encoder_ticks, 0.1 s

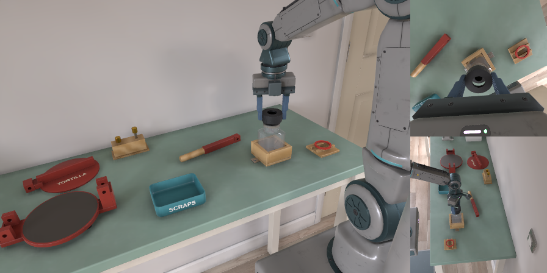R joints 11 0 11 115 -1 64 -151, 432 1 143, 2 -1 -100, -47 -88 0, 57. Torso joints 428. Camera -192 439 494, 83 -30 -48, -38 -92 -8
2171,2043,2176,3358,2042,2781,324,57,428

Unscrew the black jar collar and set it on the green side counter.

2172,2042,2175,3350,2043,2791,323,47,428
